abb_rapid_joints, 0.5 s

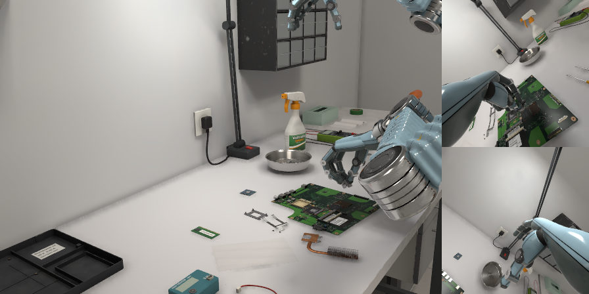R joints 93 45 -38 99 54 -104 57, 596 -58 459, 0 0 -100, 100 0 0, 108, tips 16 23 126, 25 155 127, 7 155 127, -11 156 122, -28 156 103. L joints 37 44 -57 134 6 -86 68, 447 45 87, 0 0 -100, -98 18 0, 0, tips 16 -82 125, 24 -95 127, 6 -96 126, -11 -91 122, -28 -94 106. Torso joints 373. Camera 36 1075 491, 59 -75 -28, -79 -61 -4
T_ROB_R: MoveAbsJ [93.0,45.2,-38.1,99.0,53.9,-104.3,57.4], vmax, fine, tool0;
T_ROB_R: g_MoveTo 108.0;
T_ROB_R: Set_thumb [16.1,22.8,126.3];
T_ROB_R: Set_index [24.9,155.2,127.3];
T_ROB_R: Set_middle [6.5,155.1,127.3];
T_ROB_R: Set_ring [-11.4,155.8,122.5];
T_ROB_R: Set_little [-28.0,155.9,103.0];
T_ROB_L: MoveAbsJ [37.4,43.7,-56.6,133.8,6.3,-86.0,67.8], vmax, fine, tool0;
T_ROB_L: g_MoveTo 0.0;
T_ROB_L: Set_thumb [16.3,-81.7,125.4];
T_ROB_L: Set_index [24.3,-95.0,126.8];
T_ROB_L: Set_middle [6.3,-96.0,126.4];
T_ROB_L: Set_ring [-11.1,-91.4,122.4];
T_ROB_L: Set_little [-28.2,-94.0,106.3];
Set_torso [373.1];

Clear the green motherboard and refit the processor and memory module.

T_ROB_L: MoveAbsJ [30.3,66.9,-47.5,132.3,17.8,-61.8,65.1], vmax, fine, tool0;
T_ROB_L: Set_thumb [16.4,-81.7,126.1];
T_ROB_L: Set_index [24.2,-92.8,127.7];
T_ROB_L: Set_middle [6.3,-94.3,127.5];
T_ROB_L: Set_ring [-11.1,-91.0,122.5];
T_ROB_L: Set_little [-27.1,-92.8,106.3];
